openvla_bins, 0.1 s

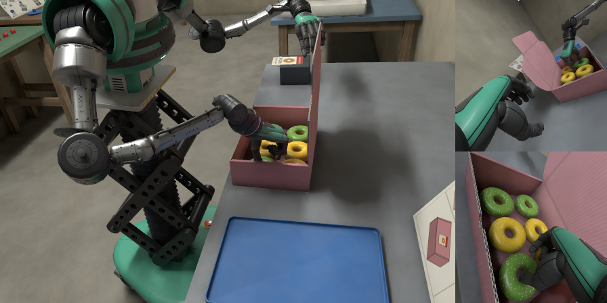R 112 21 1030, 11 83 55, 86 -36 37, 25, tips 15 20 124, 15 75 126, 6 44 74, -10 41 64, -22 39 57. L 255 -323 1240, 14 99 7, -3 -7 100, 50, tips 15 -14 124, 21 -79 125, 4 -79 126, -13 -80 122, -28 -82 109. Base. Camera 1442, -10 -82 -56

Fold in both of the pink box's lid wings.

126 114 118 128 128 128 66 128 128 128 128 128 128 128 128 128 128 128 129 128 128 128 128 128 128 128 128 128 132 128 128 128 128 128 128 128 128 128 128 128 128 128 128 128 128 128 128
